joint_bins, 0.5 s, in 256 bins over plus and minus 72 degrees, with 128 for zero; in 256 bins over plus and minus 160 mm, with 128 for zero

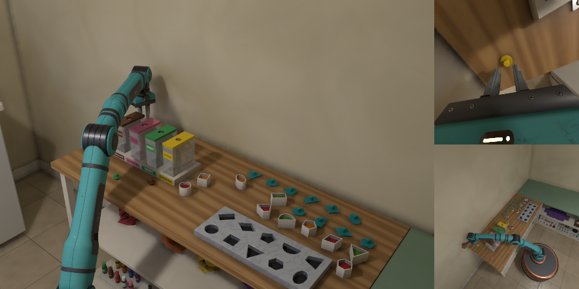R joints -51 35 54 0 91 -45, 654 720 73, 0 0 -100, -100 -9 0, 27. Base. Camera -104 -1220 1103, 45 74 -50, 86 -51 2

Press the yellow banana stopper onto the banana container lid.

128 128 135 128 121 128 62 128 128 128
